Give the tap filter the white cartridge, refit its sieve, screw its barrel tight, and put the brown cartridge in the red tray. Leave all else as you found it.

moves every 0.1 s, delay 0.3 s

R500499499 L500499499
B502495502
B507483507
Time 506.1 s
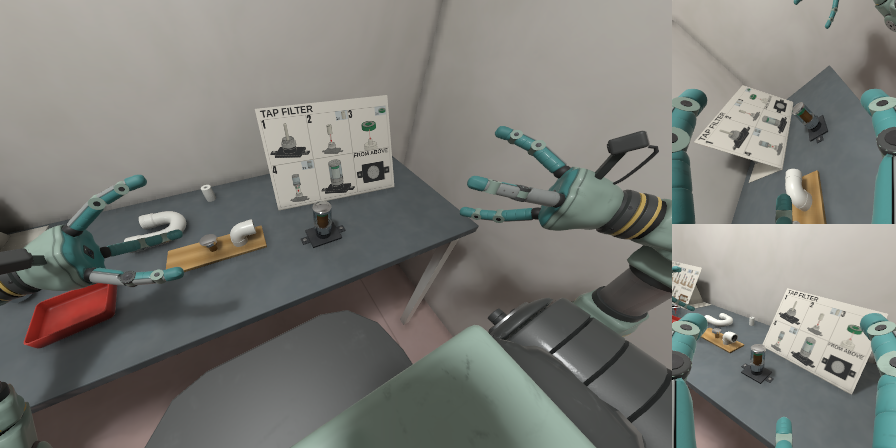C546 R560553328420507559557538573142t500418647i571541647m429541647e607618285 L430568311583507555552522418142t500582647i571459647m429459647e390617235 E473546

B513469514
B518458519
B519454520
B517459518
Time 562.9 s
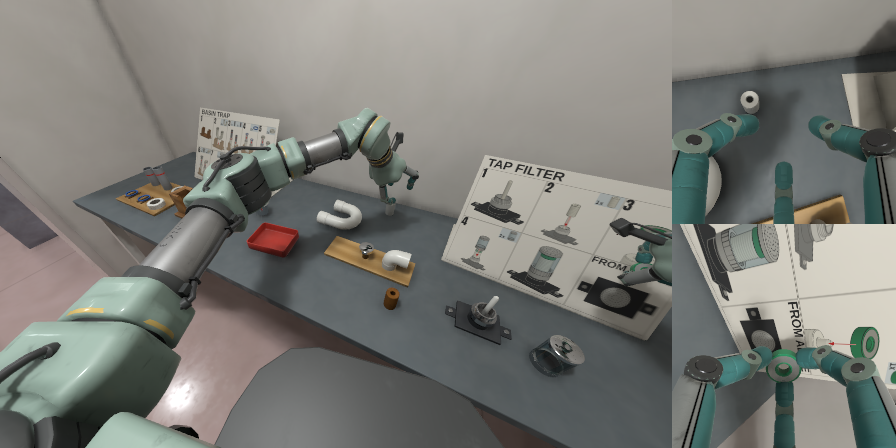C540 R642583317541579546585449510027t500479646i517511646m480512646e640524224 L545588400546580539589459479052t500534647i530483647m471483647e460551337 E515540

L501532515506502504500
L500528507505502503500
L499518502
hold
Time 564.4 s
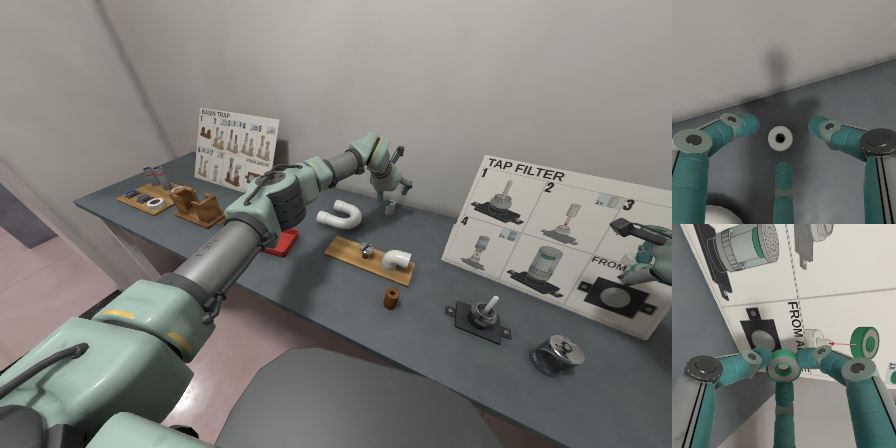C540 R642583317541579546585449510027t500479646i517511646m480512646e640524224 L547603412542579545590469470052t500534647i530483647m471483647e472559335 E515540

L494520499
Rt499507497i492495496m509496497 L494530499
L495531499
L497526499
L498521498
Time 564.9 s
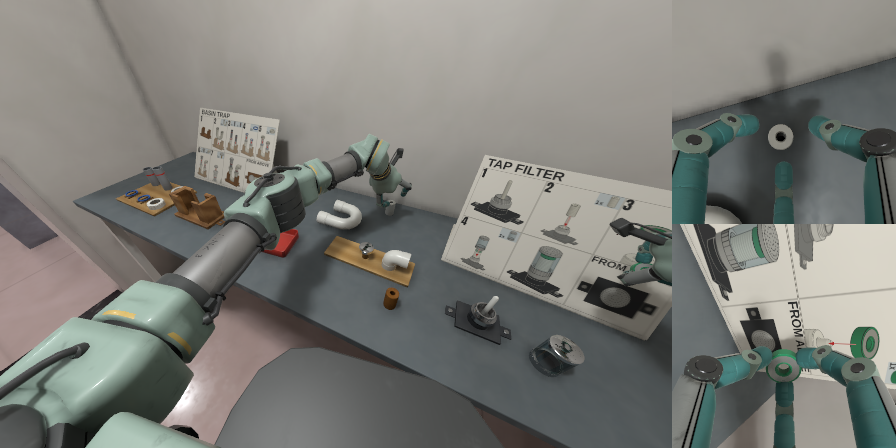C540 R642583317541579546585449510027t500479646i517511646m480512646e640524224 L546607412542579545590469470052t500534647i530483647m471483647e471562335 E515540

L498512498
hold
hold
hold
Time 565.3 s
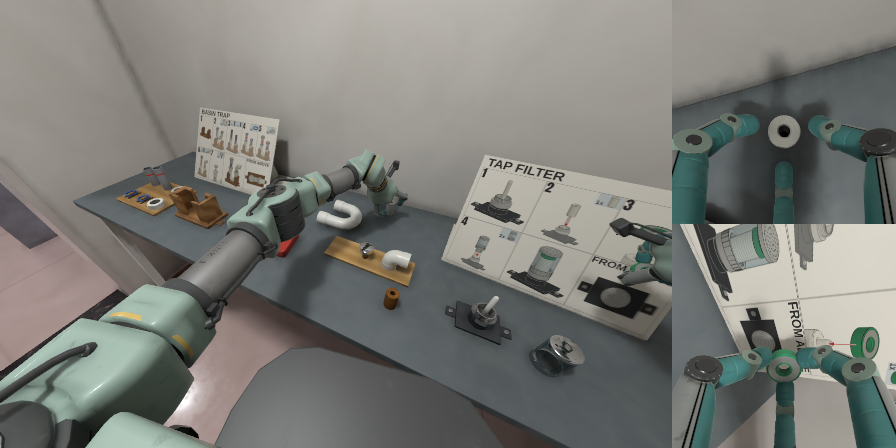C540 R642583317541579546585449510027t500479646i517512646m480513646e640524224 L545616412542579545590469470052t500534647i530483647m471483647e471566335 E515540

hold
Lt500489500i490505500
L499498498
Li491505499
Rt499507497i491495496m510494496
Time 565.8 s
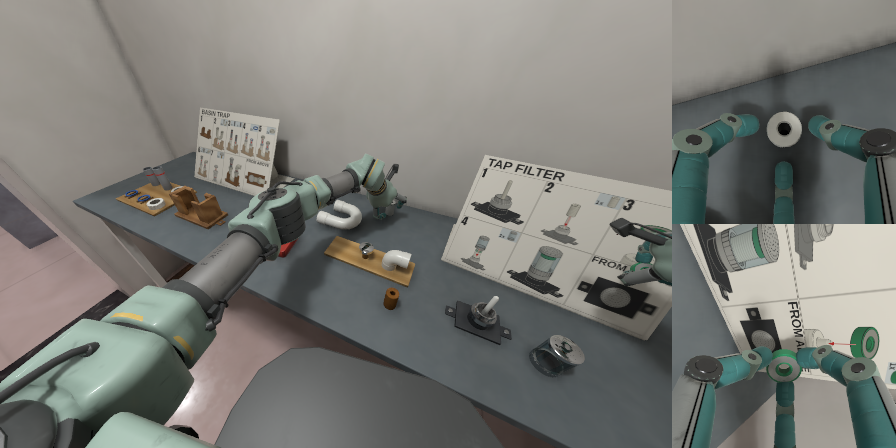C540 R642583317541579546585449510027t500479646i517512646m480513646e640524224 L545617413542579545590469470052t500534647i530483647m471483647e471567335 E515540

Lt500498500i497503499
Lt500497499i495504498
Lt500496498i494505497
Lt500495498i493506497
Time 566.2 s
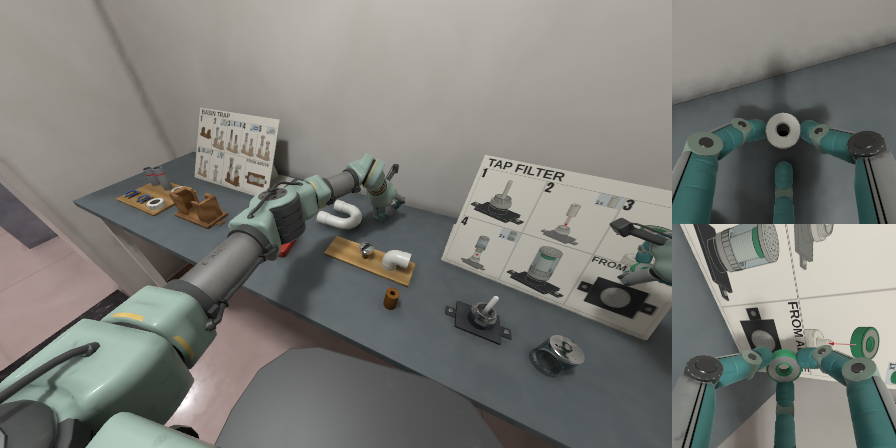C540 R642583317541579546585449510027t500479646i517512646m480513646e640524224 L545617413542579545590469470039t500524647i521487647m471483647e471567335 E515540

Lt500494498i493507497
Lt500494498i493508497
hold
hold
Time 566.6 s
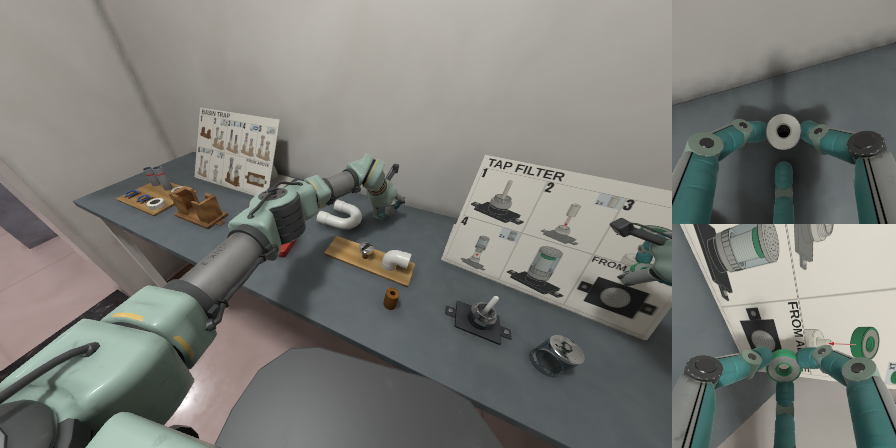C540 R642583317541579546585449510027t500479646i517512646m480513646e640524224 L545617413542579545590469470038t500523647i520487647m471483647e471567334 E515540

L498488498
L498475498
L498457497500502500500
L499446493500504501500e500473502
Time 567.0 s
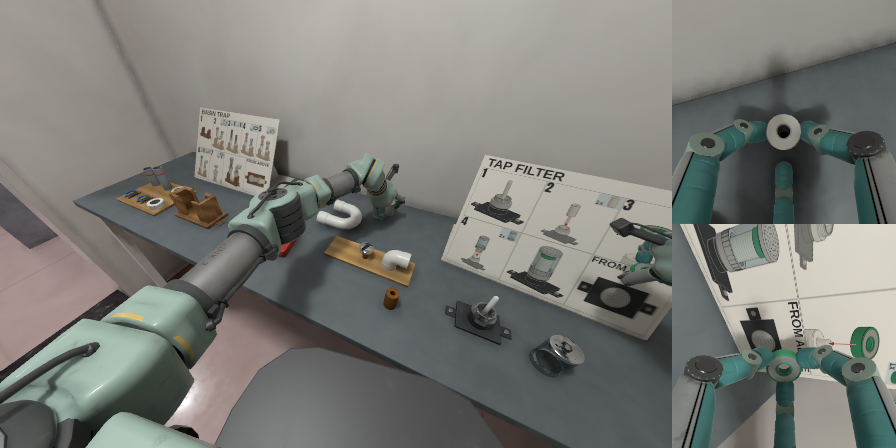C540 R642583317541579546585449510027t500479646i517512646m480513646e640524224 L545616413542579545590469470037t500523647i520488647m471483647e471566335 E515540

L502438485500507501500
L506437474499509501500
L510445460499509501500
L513456448499509500500
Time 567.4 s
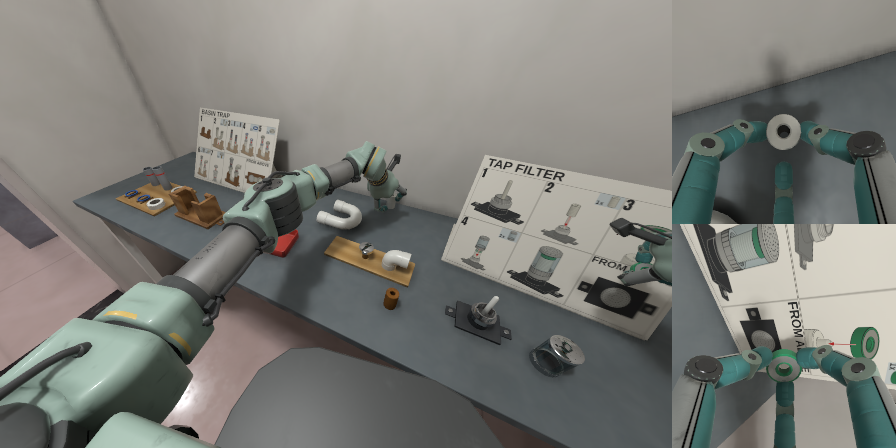C540 R642583317541579546585449510027t500479646i517512646m480513646e640524224 L545601411543579544589470467037t500523647i519488647m471483647e469558336 E515540

L516471438499510500500
L517482433499510500500
L519491431499510501500
L519495430499510501500e496499500
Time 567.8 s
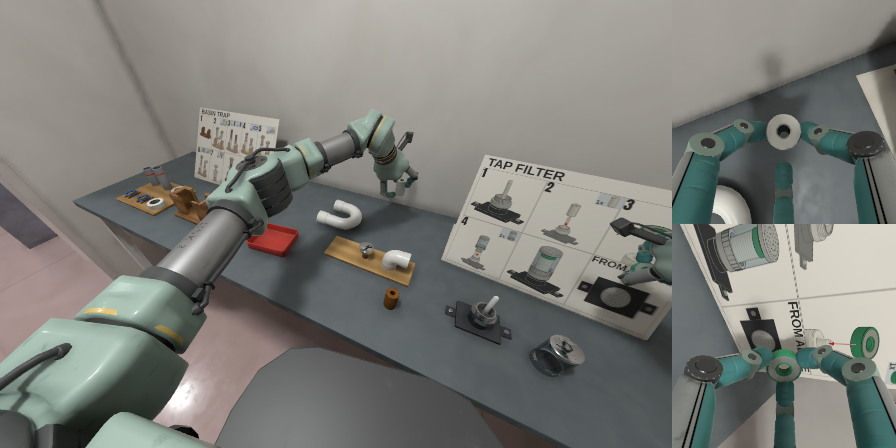C540 R642583317541579546585449510027t500479646i517512646m480513646e640524224 L550586397547579539586470458037t500523647i519488647m471483647e463549337 E515540

L520496429499510500500e501501500
L519496429500510500500
R499498499 L519496429500510500500
L519496430500510500500
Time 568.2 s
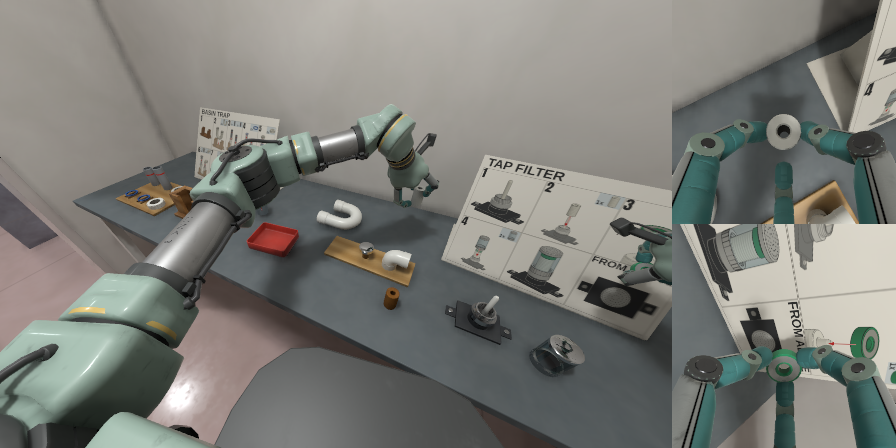C540 R642583317541579546585449510027t500479646i517512646m480513646e640524224 L556584378550580534582470450037t500523647i519488647m471483647e460548337 E515540

L520496430499510500500
L520496430499510499500
L520496429500510499500
L520496430500510499500
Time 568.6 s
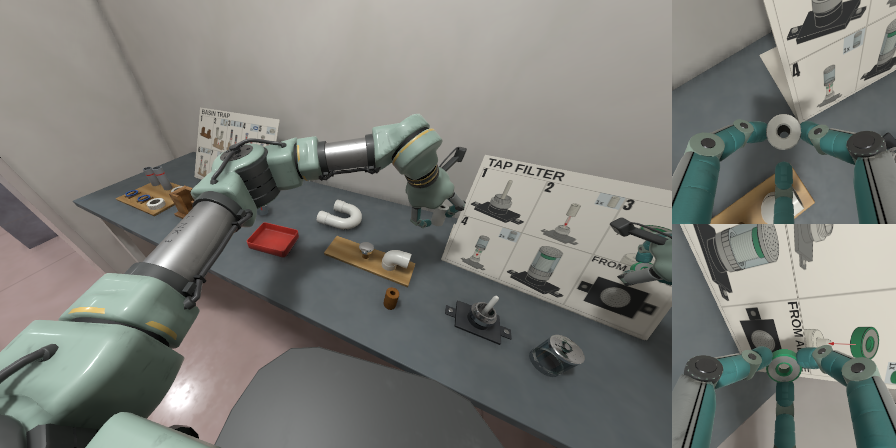C540 R642583317541579546585449510027t500479646i517512646m480513646e640524224 L563583355553580528576470442037t500523647i519488647m471483647e463546337 E515540

L519496432500509499500
L517498436500509500500
L515502445500508499500e528503492
L512507455500507499500e522507494
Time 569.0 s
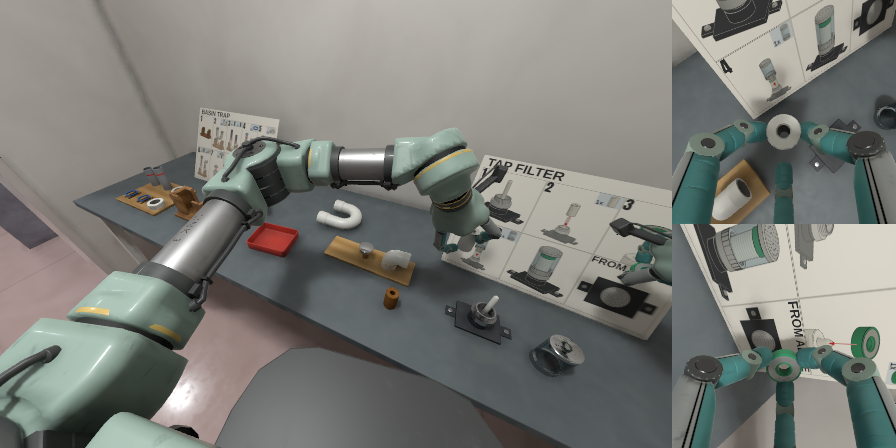C540 R642583317541579546585449510027t500479646i517512646m480513646e640524224 L571582330557579522568470433037t500523647i519488647m471483647e470544335 E515540

L507513470500505499500e514513497
L503517483500504500500e508516499
Ri491496497 L500514493
L500507497
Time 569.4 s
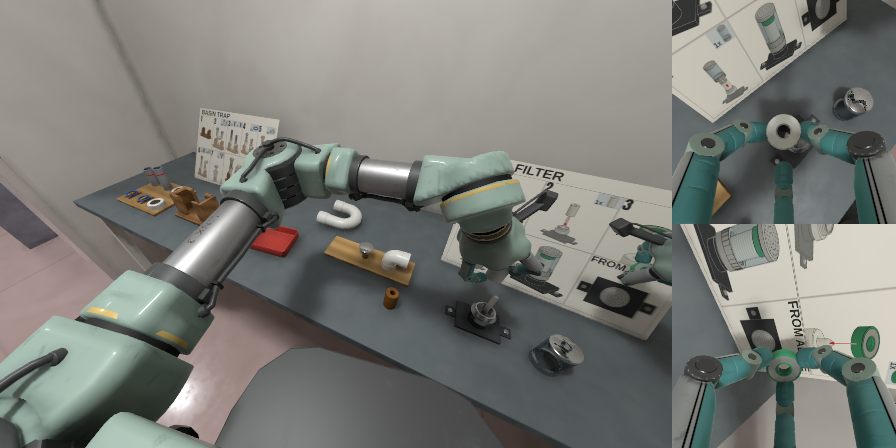C540 R642584317541579546585449510027t500479646i517512646m480513646e640524225 L576583315559579518563469428037t500523647i519488647m471483647e478545333 E515540

hold
hold
hold
hold
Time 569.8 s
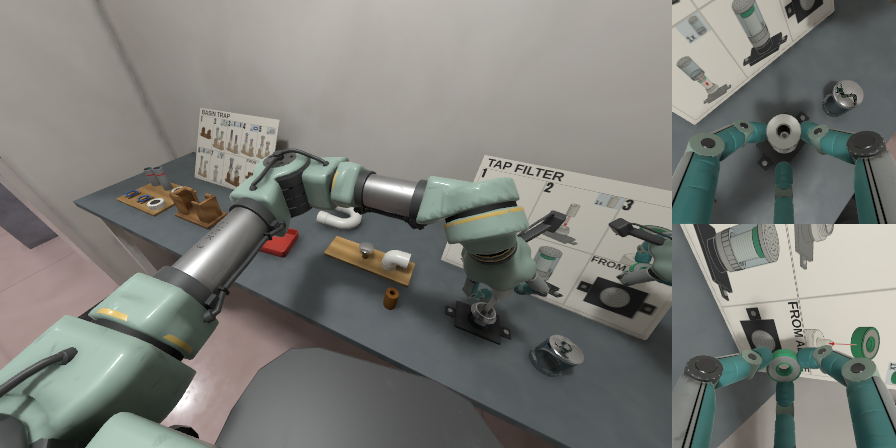C540 R641584317541579546585449510027t500479646i517512647m480513646e640524224 L577588313559579516561469427037t500523647i519488647m471483647e479548333 E515540

hold
hold
L499499501
hold
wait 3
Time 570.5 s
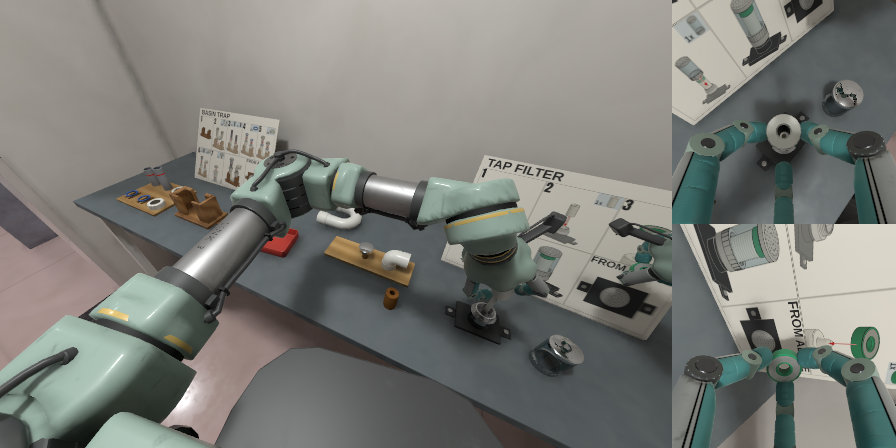C540 R642584317541579546585449510027t500479646i517512647m480513646e640524225 L577588313559579516561469427037t500523647i519488647m471483647e479549333 E515540

L499502499
L499506499
L499512499
L500515499
L499517499
L499518498
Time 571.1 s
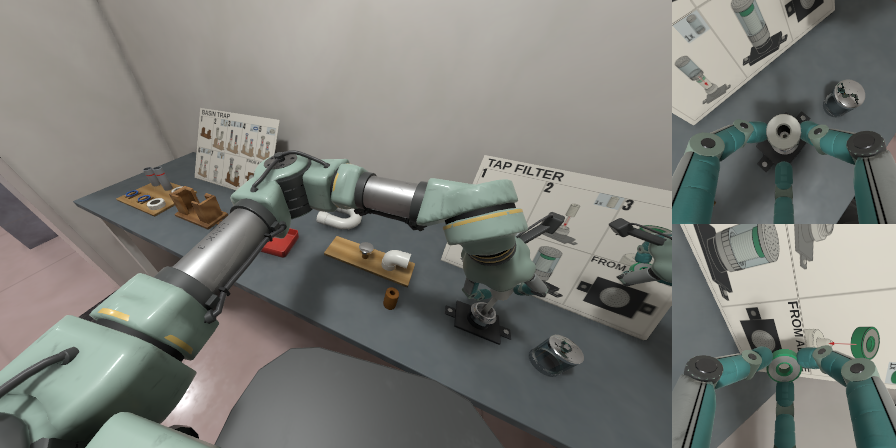C540 R642584317541579546585449510027t500479646i517512647m480513646e640524225 L577589313559579516561469427037t500523647i519488647m471483647e479550333 E515540

L498519498
L498519499
L498519499
L499518499
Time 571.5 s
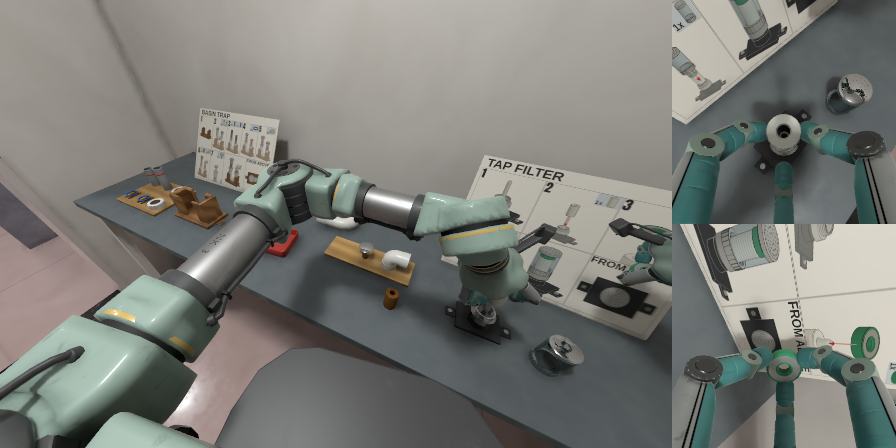C540 R642584317541579546585449510027t500479646i517512647m480513646e640524225 L577596313559579516561469427037t500523647i519488647m471483647e479554333 E515540

L499517499
L499516499
Rt499506498i491495496 L499513499
L499511499
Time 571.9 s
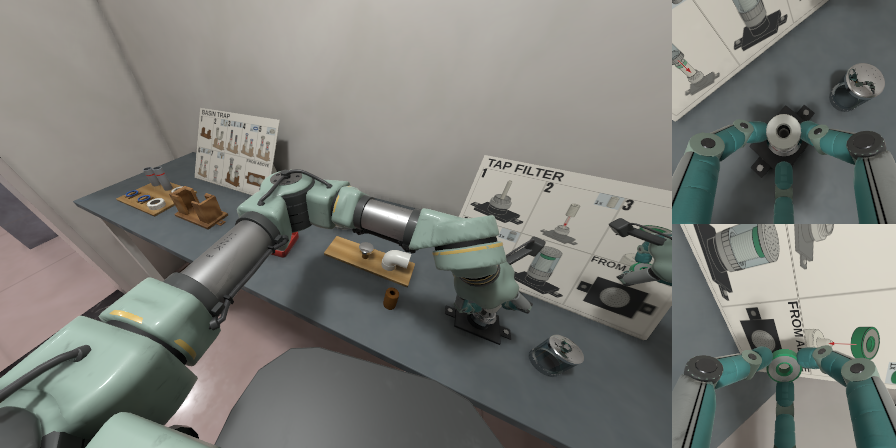C540 R642584317541579546585449510027t500479646i517512647m480513646e640524224 L577601313559579516561469427037t500523647i519488647m471483647e479558333 E515540

L499507499
hold
hold
L498500500500501500500t500499500i500501500
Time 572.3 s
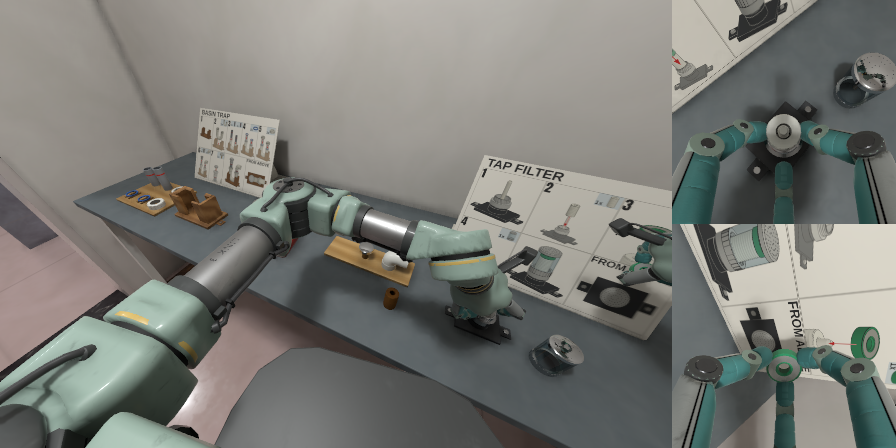C540 R642584317541579546585449510027t500479646i517512647m481512646e640524225 L577606313559579516561469427037t500523647i520488647m471483647e479561333 E515540

L499500500500502500500t500499500
L499500500500504500500t500501500i501500500m499500500
L499499500500504500500t500502500i501499500m498499500
L498499500500504500500t500503500i502499500m496498500
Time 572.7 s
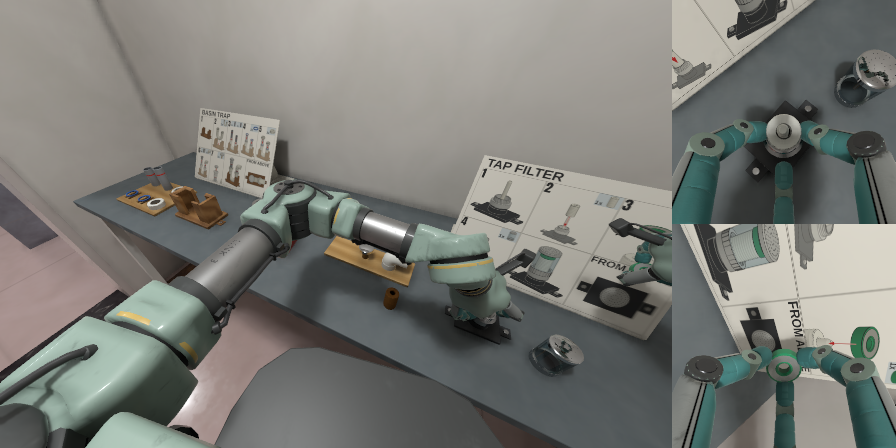C540 R642584317541579546585449510027t500479646i517512647m481512646e640524225 L577607313559579515560469426039t500524647i521487647m471483647e478562333 E515540

L498497500500504500500t500504500i503498500m496497500
L498488500t500508500i508496500m496497500
R496498499 L499477500i507497499m499500499
R486498499497498501500 L498463500497497499500m502502499
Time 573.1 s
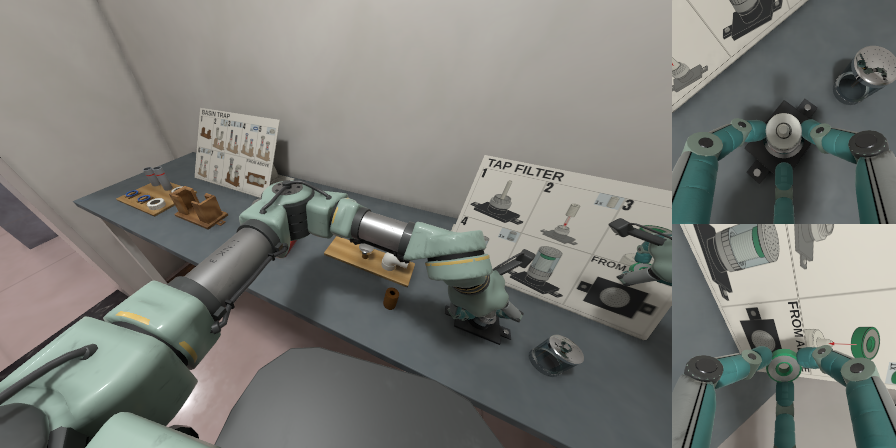C540 R642584317541579546585449510027t500479646i517512647m481512646e640524224 L577607313560579513557469424043t500526647i522486647m468482647e477562333 E515540

R472498498493496503500 L494454501494491498500m505503500
R456499498488493505500 L481453504489483497500m504502500
R444499498484491506500e485474532 L466459508485476497500
R436499498482489507500 L452474511482472496500
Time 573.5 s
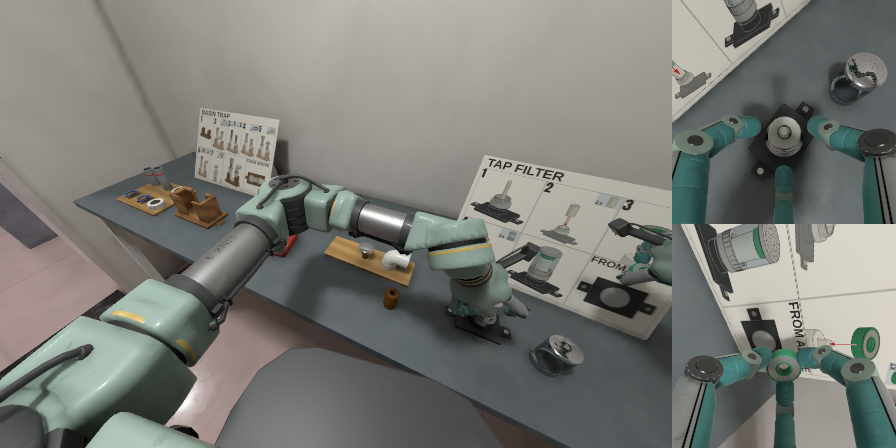C540 R640584317540580545586450512027t500479646i517512647m481512646e639522226 L577600313560579512557468424054t500534647i529483646m467481646e477556334 E515540

R433500498481488508500 L443487514480470496500
R432500498482487510500t499508497i489494495m511494496 L439497515480469495500
R432500498482487510500t499509496i488493494m512493495 L438501515480469495500
R432500498483487511500t499510496i486493493m513492494e479487541 L439503514480470495500
